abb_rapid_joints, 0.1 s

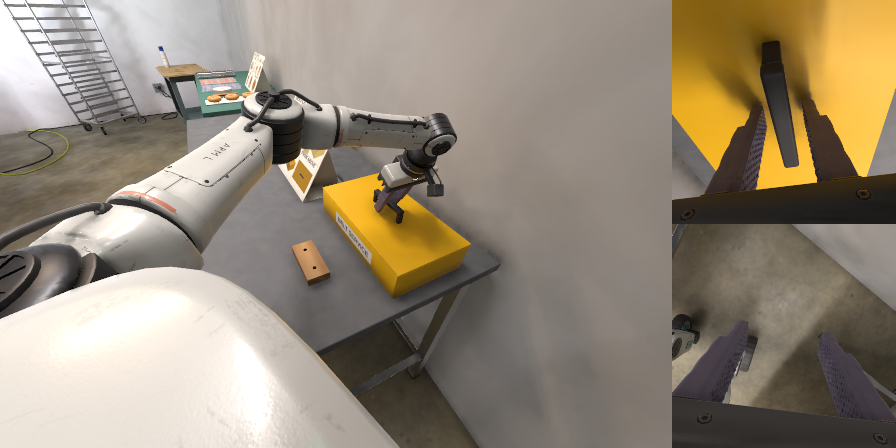R joints 114 47 -109 100 -75 86 39, 469 -242 172, 0 0 -100, 18 -98 0, 70. L joints 97 34 -107 64 76 -87 -76, 618 383 107, 12 41 -90, -96 29 0, 37. Torso joints 385. Base. Head 47 40. Camera 128 62 513, 52 56 -64, 73 -68 0
T_ROB_R: MoveAbsJ [113.7,47.3,-108.8,99.6,-74.6,86.5,38.8], vmax, fine, tool0;
T_ROB_R: g_MoveTo 70.1;
T_ROB_L: MoveAbsJ [96.9,34.3,-107.0,64.4,75.9,-86.6,-75.5], vmax, fine, tool0;
T_ROB_L: g_MoveTo 36.6;
Set_torso [384.5];
Set_base [0.0,0.0,0.0];
Set_head [47.0,39.9];

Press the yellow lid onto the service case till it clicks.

T_ROB_R: MoveAbsJ [113.7,47.4,-108.8,99.7,-74.7,86.5,38.8], vmax, fine, tool0;
T_ROB_L: MoveAbsJ [99.4,34.3,-105.8,66.1,76.7,-90.1,-75.2], vmax, fine, tool0;
T_ROB_L: g_MoveTo 44.8;
Set_base [0.1,0.0,0.0];
